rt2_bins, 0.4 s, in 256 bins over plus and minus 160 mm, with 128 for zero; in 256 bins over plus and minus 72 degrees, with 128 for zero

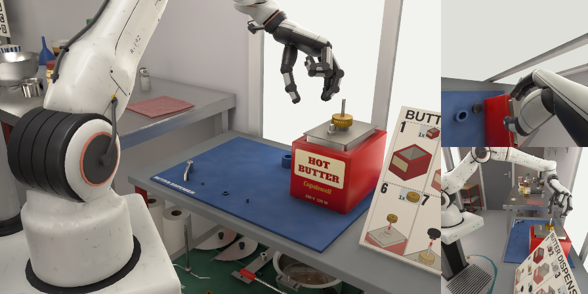R 671 352 228, -6 -37 -93, 97 -23 3, 58, tips 21 27 176, 33 106 178, 9 106 178, -14 57 94, -31 55 84. Base. Camera 69 -598 552, 32 86 -39, 94 -35 -3

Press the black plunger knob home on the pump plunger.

0 128 128 79 118 130 169 147 128 128 128 128 128 128 128 128 128 128 128 128 128 128 128 128 128 128
